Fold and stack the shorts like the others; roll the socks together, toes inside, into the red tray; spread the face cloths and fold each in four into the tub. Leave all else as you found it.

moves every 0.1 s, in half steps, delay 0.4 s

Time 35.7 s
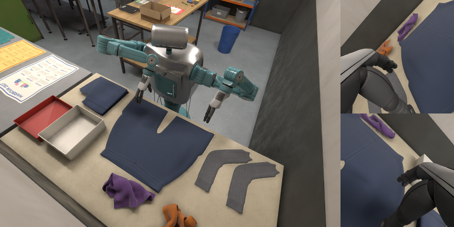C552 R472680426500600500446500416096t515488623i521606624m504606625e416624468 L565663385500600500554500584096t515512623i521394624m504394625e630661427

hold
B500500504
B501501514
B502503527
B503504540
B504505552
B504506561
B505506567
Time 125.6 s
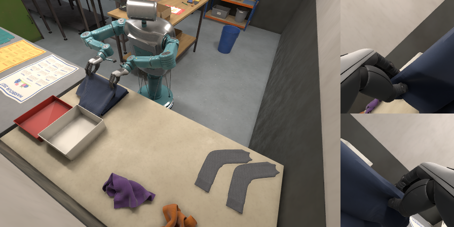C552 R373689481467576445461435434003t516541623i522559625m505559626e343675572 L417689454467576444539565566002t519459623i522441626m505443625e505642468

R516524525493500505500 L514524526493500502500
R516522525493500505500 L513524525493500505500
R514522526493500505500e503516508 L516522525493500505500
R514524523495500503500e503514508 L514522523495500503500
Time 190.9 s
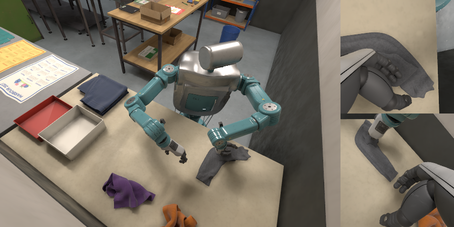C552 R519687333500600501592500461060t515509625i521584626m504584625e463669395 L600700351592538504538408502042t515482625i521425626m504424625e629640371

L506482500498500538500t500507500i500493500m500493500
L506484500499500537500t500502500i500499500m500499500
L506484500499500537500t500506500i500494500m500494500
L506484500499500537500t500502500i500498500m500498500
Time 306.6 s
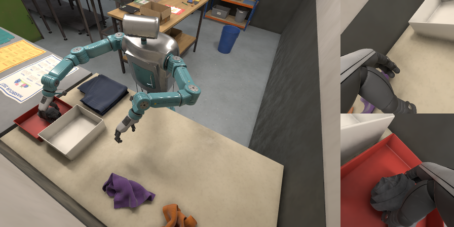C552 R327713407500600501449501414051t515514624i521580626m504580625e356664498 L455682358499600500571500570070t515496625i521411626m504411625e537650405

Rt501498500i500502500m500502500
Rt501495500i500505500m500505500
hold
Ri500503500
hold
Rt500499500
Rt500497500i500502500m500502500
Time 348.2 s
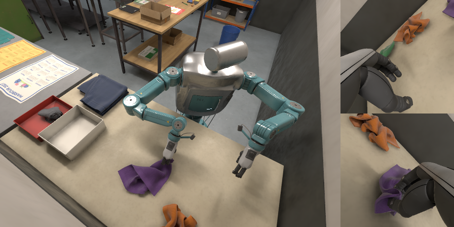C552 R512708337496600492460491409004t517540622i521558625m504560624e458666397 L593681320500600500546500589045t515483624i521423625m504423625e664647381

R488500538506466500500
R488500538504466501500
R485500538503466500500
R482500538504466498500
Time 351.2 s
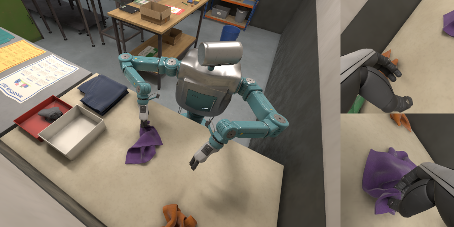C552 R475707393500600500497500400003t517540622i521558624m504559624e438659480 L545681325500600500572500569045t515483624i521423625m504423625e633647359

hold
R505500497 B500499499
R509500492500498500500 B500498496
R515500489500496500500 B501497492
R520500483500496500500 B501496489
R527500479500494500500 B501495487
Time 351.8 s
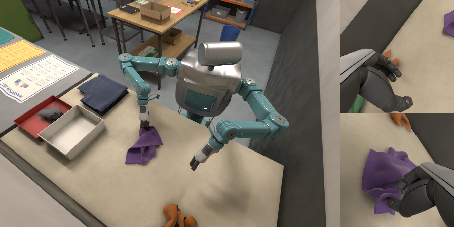C552 R475707393500600500497500400003t517540622i521558624m504559624e437659480 L546681325500600500572500569045t515483624i521423625m504423625e633647359

R533500475500494500500 B501494485
R537500474500494500500 B501493483
R539500471500492500500 B501493481
R542500468500492500500 B501492479
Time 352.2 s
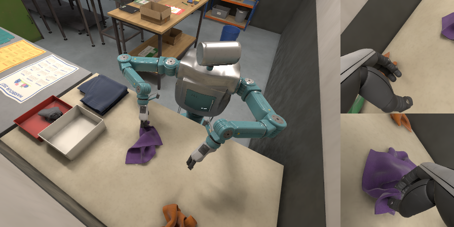C552 R475707393500600500497500400003t517540622i521558624m504559624e436660479 L541681325500600500574500568045t515483624i521423625m504423625e629647358

R546500466499490499500 B501492478
R546500466499490499500 B501491478
R547500465500492500500 B501491478
R547500465500492500500e509504439 B502491478
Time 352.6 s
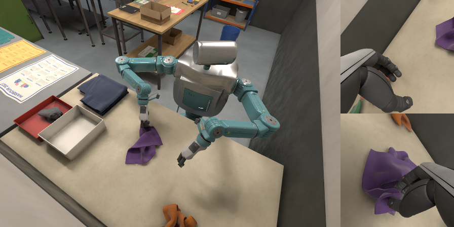C552 R475707393500600501497501400003t517540622i521558624m504559624e432663476 L529681329500600500578500563045t515483624i521423625m504423625e617647355

R546500466500490500500 B502492479
R542500468500492500500 B501492480
R539500471500492500500 B501493481
R535500475500492500500 B501493483
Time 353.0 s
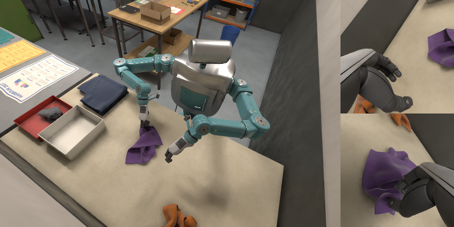C552 R475708393500600501497501400003t517540622i521558624m504559624e429666474 L514681333500600500582500558045t515483624i521423625m504423625e604647354

R531500477499494501500 B501494485
R526500480497496500500 B501495488
R520500486499496499500 B501496490
R515500489 B500497493
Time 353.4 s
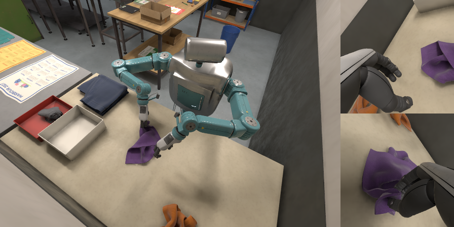C552 R475707393500600501497501400003t517540622i521558624m504559624e427666472 L503681338500600500585500553045t515483624i521423625m504423625e596647353

R508500494 B500499496
hold
hold
hold
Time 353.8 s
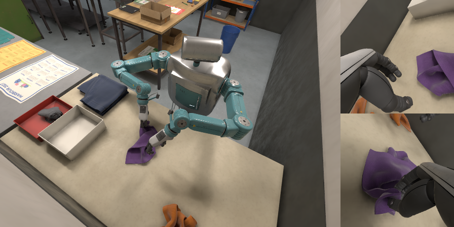C552 R475708393500600500497500400003t517540622i521558624m504559624e427668472 L495681341500600500587500550045t515483624i521423625m504423625e588647353

hold
L500502503500504500500t500499500
L503506505500508500500t500494500i500503500m500501500
L505512512500516500500t500498500i500501500m500500501
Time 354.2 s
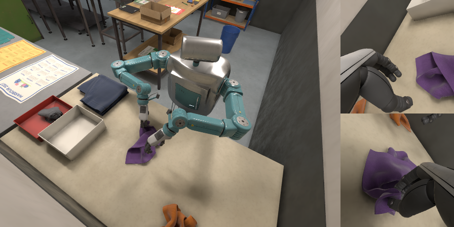C552 R475708393500600500497500400003t517540622i521558624m504559624e427668472 L494681342500600500587500549045t515483624i521423625m504423625e587647353

L505518518500522500500t500491499i500506500m500503500
L506522521500528500500t500501500i500501500m500501500
L506526524500534500500t500497500i500502500m500501500
L507526525500536500500t500491498i500506499m500504499
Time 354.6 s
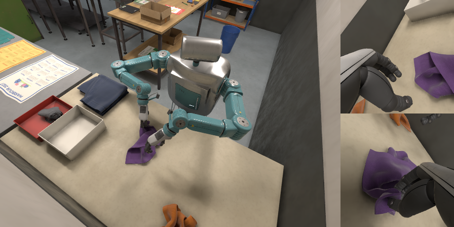C552 R475708393500600500497500400003t517540622i521558624m504559624e427668472 L495682342500600500589500545042t515481624i521424625m504423625e588647353

L506526527500534500500t500502500i500499500m500501500
L504524525500534500500t500496500i500503500m500502500
L504524522500534500500t500504502i500499501m500501501
L504524522501534499500t500499500i500501500m500500501
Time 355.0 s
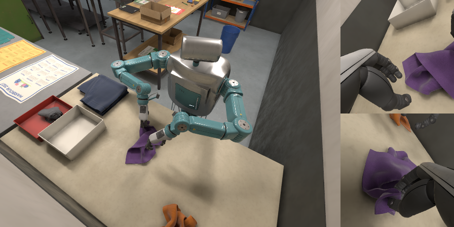C552 R475708393500600500497500400003t517540622i521558624m504559624e427668472 L496687347500600500597500525037t515478624i521426625m504424625e590651352

L504524522503534500500t500492498i500506499m500504499
L503524524501536501500t500500499i500501500m500501500e497514500
L503522524500536500500t500503501m500502500
L502522525500534500500
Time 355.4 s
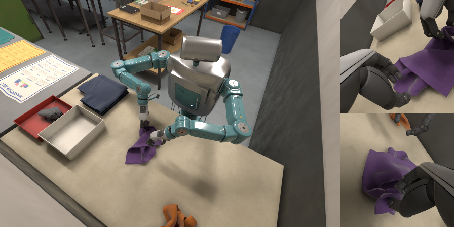C552 R475708393500600500497500400003t517540622i521558624m504559624e427668472 L497692352500600499600500500032t515475624i521429625m504427625e592656352

L499522528500534500500t500503501m500502500
L499522528500534500500m500501500
L498524530500534500500
L496524529500534500500
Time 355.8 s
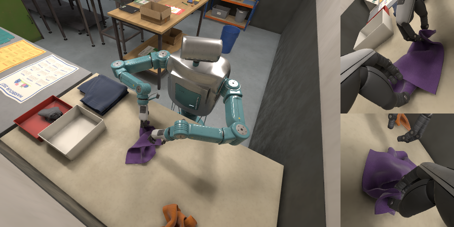C552 R475708393500600500497500400003t517540622i521558624m504559624e427668472 L498697358500600500596500474030t515475624i521431625m504429625e591659352

L497522527500534500500t500499500
L497520524500534500500m500501500
L497520521501536501500
L497518516500536500500
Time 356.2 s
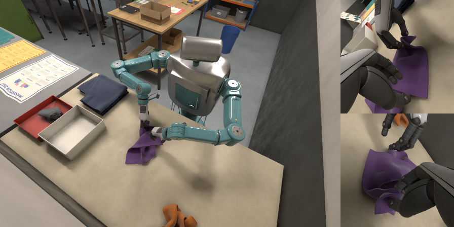C552 R475708393500600500497500400003t517540622i521558624m504559624e427668472 L497702364500600500587500450031t515476624i521430625m504430625e588664353

L498516511500532500500i500501500
L500518506500522500500
L500524500500510500500
L500524500e499504501
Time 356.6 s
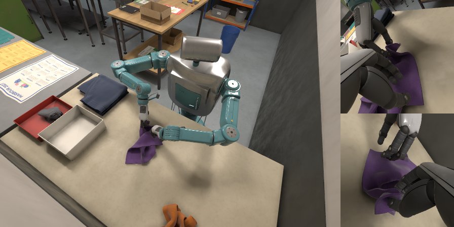C552 R475708393500600500497500400003t517540622i521558624m504559624e427668472 L497706369499600501571501430030t515476624i521430625m504431625e583667354

L500522500
L500514500500500500500
L500510500
hold
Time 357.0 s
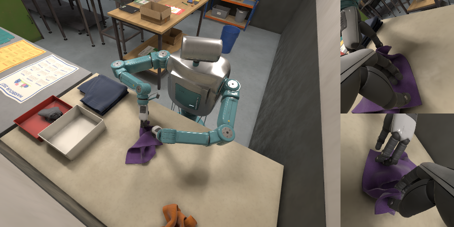C552 R475708393500600500497500400003t517540622i521558624m504559624e427668472 L496711370499600501561501421030t515476624i521431625m504431625e579670355

hold
hold
L500502500
L500504500
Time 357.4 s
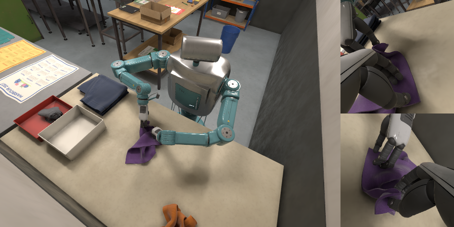C552 R475708393500600500497500400003t517540622i521558624m504559624e427668472 L496714370499600501561501420030t515476624i521431625m504431625e579671356

L500506500
L500506500
L500506500
L500506500
L500506500
hold
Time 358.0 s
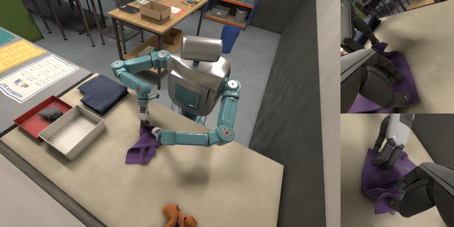C552 R475708393500600500497500400003t517540622i521558624m504559624e427668472 L496714370499600501561501421030t515476624i521431625m504431625e579671356

L500506500t500496499i500501500
Lt501489498i500506499m500503500
L500506500t501482495i500511497m500505498
L500508500500500497500t502482495i500511497m500506498
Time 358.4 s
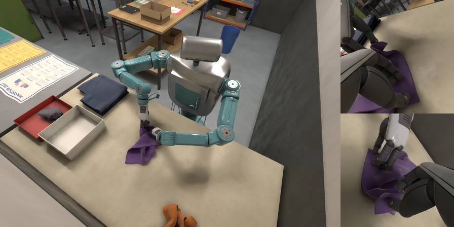C552 R475708393500600500497500400003t517540622i521558624m504559624e427668472 L496715370499600501561501421029t515476624i521431625m504431625e579672356

L500506500t501487496i500509498m500506499
L499504501
L499506501t501493498i499506498m500503500
L499506501i499507498m500503500
L499506504t501492498i499507498
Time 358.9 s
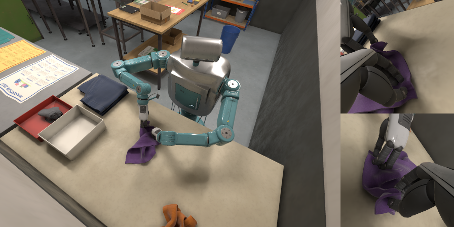C552 R475708393500600500497500400003t517540622i521558624m504559624e427668472 L496715370499600501561501420009t516461621i521439623m504436623e579672356

L499508504t501492497i500508498m500502500
L497508503t502491497m500502500
L497506503i500509497m500502500
L499506504t502490497
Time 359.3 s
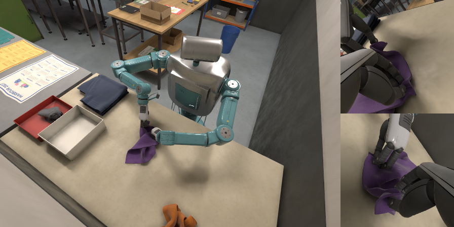C552 R475708393500600500497500400003t517540622i521558624m504559624e427668472 L496715370500600501561501421004t515459621i521440623m504440623e578672356

L498508506
Li499509497m500501500
L496506504t503490496i499510497m500501500
hold
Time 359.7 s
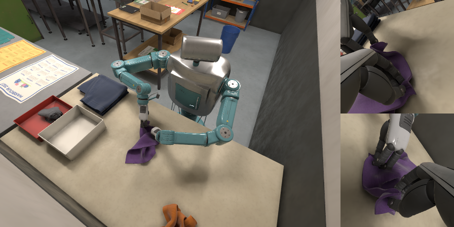C552 R475708393500600500497500400003t517540622i521558624m504559624e427668472 L495715371500600501561501421002t515459621i521441624m504443623e577672356

hold
L501508501t503489496i500510497
Lm500501500
hold
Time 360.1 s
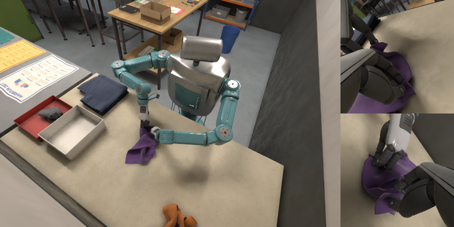C552 R475708393500600500497500400003t517540622i521558624m504559624e427668472 L495715372500600501561501421001t514459621i521441624m504444622e577672357

Lt503488496i499510496
L500506500
hold
Li500511497
Li500511496m500501500
hold
L501508501t503488496i499512496
Lm500501500
L501506501
L501504501t503487495m500501500
L503500500m500502500
L503494500i499512495
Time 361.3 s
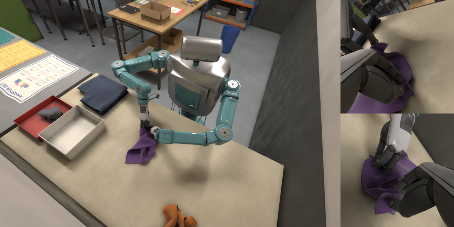C552 R475707393500600500497500400003t517540622i521558624m504559624e427668472 L494715372499600501561501421000t514458622i521442625m504446622e577672357

L504488498501496501500
L505482497501490501500t504487495
L507478495503486503500i499512496
L510478495503484503500
L511480497503484503500t503487495
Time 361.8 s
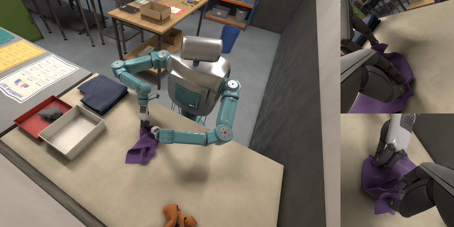C552 R475708393500600500497500400003t517540622i521558624m504559624e427668472 L495714372500600501561501421000t513458622i521442625m504447623e578671356

L508482497503488503500i499513495m500501500
L505488497501492501500t504486495
L504492498501494501500
Lm500502499
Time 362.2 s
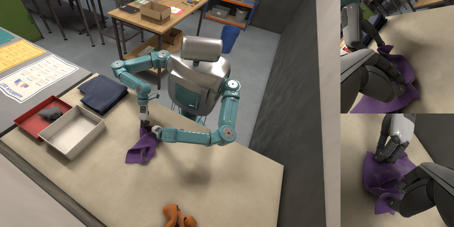C552 R475707393500600500497500400003t517540622i521558624m504559624e427668472 L496710371498600502568503427000t514458622i521443625m504448623e581670355

L501498499500498500500
Lt504486494i499514495
hold
hold
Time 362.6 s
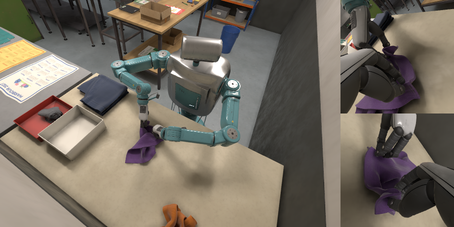C552 R475708393500600500497500400003t517540622i521558624m504559624e427668472 L498707371496600503573505432000t513457622i521442625m504448623e585670354

hold
R500496497500498500500 L501496499500498500500
R498490496497496500500 L502490494501496501500
R497480492496490499500 L503480487500490503500
R494470486496486499500 L506474481500486503500
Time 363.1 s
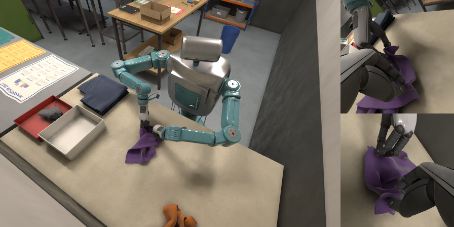C552 R475708393500600500497500400003t517540622i521558624m504559624e427668472 L498707370496600503574505432000t513457623i521443626m504448623e585670354

R493462481494484500500 L506466476503484503500
R490460478492484501500 L504460474503484503500
R490458475493484499500 L503458473503484503500
R489458477493486499500 L503458473501484501500e512474495
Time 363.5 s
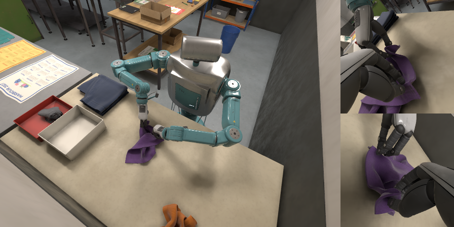C552 R474705392501600498502498400003t517540622i521558624m504559624e426667473 L498704369495600503577506436000t513457623i521443626m504448623e587669353

R490458475494486500500 L501458472500484503500e511474497
R490458475494486500500 L500458473502484504500e508478497
R490458475496490499500 L498460475502486504500e507482498
R489460474496494499500 L497462473501486501500e504480498
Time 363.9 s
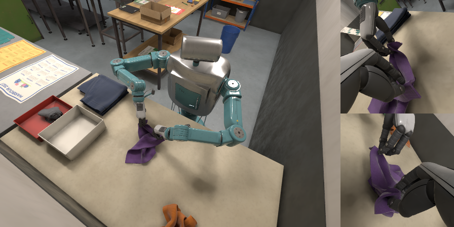C552 R472696387501600493513493401003t517541622i521558624m504559624e426664472 L499696363493600505584509446000t513457623i521443626m504448623e590666353

R488460471496494499500 L497460473500486503500
R488460471 L497460473500488503500
R488460471497496500500 L495460472500488503500
R488460471 L496462475501488501500
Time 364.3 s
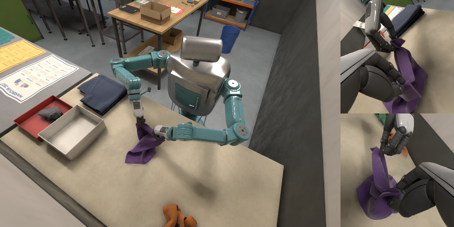C552 R470686381503599489522489403003t517541622i521558624m504559624e427660469 L499686357490599505589511457000t513457623i521443626m504448623e592659352

R488462471496498499500 L496460475500488503500
R488462471496496499500 L495460472500490503500
R488462471 L494460473500490503500
R488462471497498500500e511476478 L493462475500488503500
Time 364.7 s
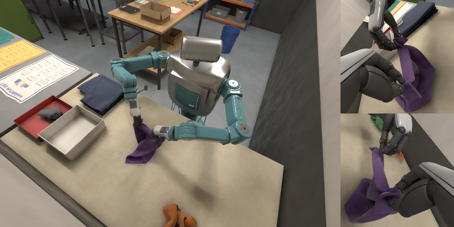C552 R468677374503599488525487404003t517541622i521558624m504559624e428657464 L498678351487599504593513465000t512457622i521443626m504448623e591656352

R488460471497496500500 L493462475500488503500
R488460471496496499500 L493460475500488503500
R488460471496496499500 L493460475500488503500
R489460474 L492460476500488503500
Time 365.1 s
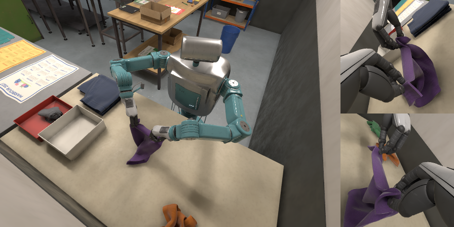C552 R465670369504599486527485405003t517541622i521558624m504559624e430654460 L497670346485599504595515472000t512457622i521443626m504448623e590653352

R487456475497498500500 L492458476500488503500
R487458475497498500500 L492458476500488503500
R487458475497498500500 L490458478500490503500e482468508
R489458477 L490458478499490501500e482466511
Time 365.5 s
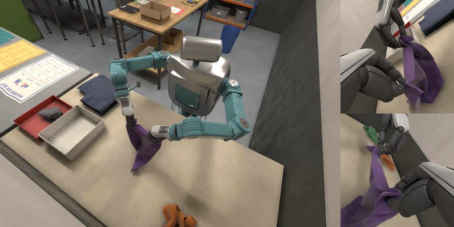C552 R463661362505599484529483406003t517541622i521558624m504559624e434649454 L495661340483598503597517481000t512457622i521443626m504448623e587647353

R489456477497498500500 L490458478499490501500e481468512
R489458477497498500500 L492458479500488503500
R490462478497498500500 L490462481500490503500
R492466482 L493466483499490501500
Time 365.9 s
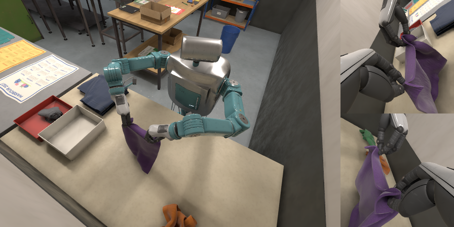C552 R460653357506598483531482407003t517541622i521558624m504559624e437645450 L493653336481598502597519488000t512457622i521443626m504448623e584643354

R494476489 L494476489500492500500
R495486493499500499500 L495486493
R497494497 L497494497500498500500
hold
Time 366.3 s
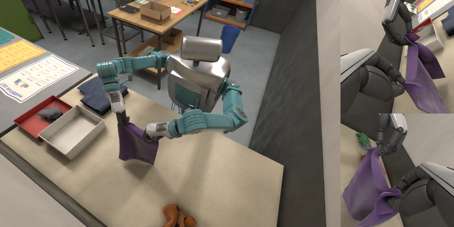C552 R458644352506598481532480407003t518541622i521558624m504559624e443639444 L491644332479598501598521496000t512457622i521443625m504448623e580636357

hold
hold
hold
hold
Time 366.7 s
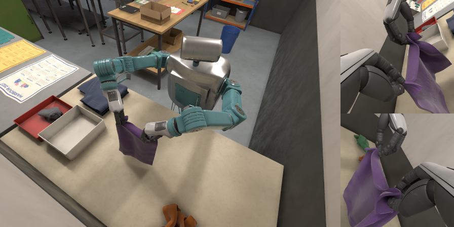C552 R457641351507598480532479408003t518541622i521558624m504559624e445637443 L490641330479598500598521499000t512457622i521443625m504448623e577634358

hold
hold
hold
hold
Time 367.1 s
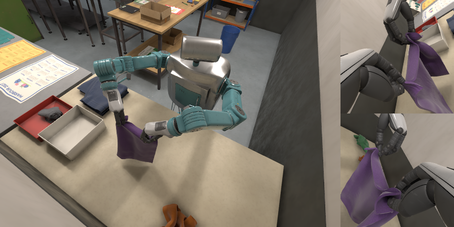C552 R457641351507598480532479408003t518541622i521558624m504559624e445637443 L490641330479598500598521499000t512457622i521443625m504448623e577634358

hold
hold
hold
hold
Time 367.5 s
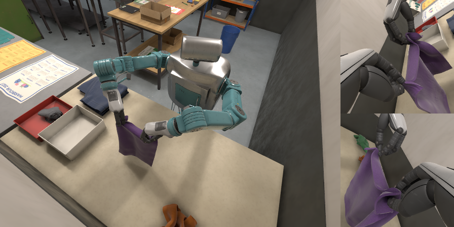C552 R457641351507598480532479408003t518541622i521558624m504559624e445637443 L490641330479598500598521499000t512457622i521443625m504448623e577634358

hold
hold
hold
hold
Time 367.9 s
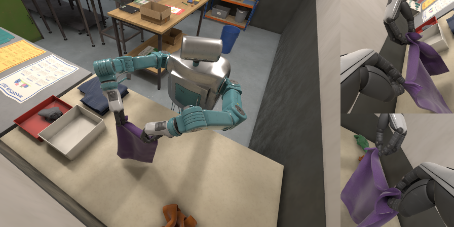C552 R457641351507598480532479408003t518541622i521558624m504559624e445637443 L490641330479598500598521499000t512457622i521443625m504448623e577634358

hold
hold
hold
hold
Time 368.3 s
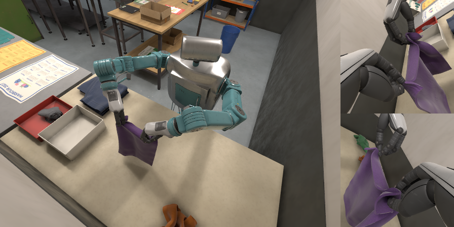C552 R457641351507598480532479408003t518541622i521558624m504559624e445637443 L490641330479598500598521499000t512457622i521443625m504448623e577634358

hold
hold
hold
hold
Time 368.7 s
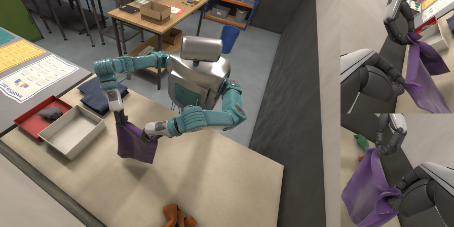C552 R457641351507598480532479408003t518541622i521558624m504559624e445637443 L490641330479598500598521499000t512457622i521443625m504448623e577634358

hold
hold
hold
hold
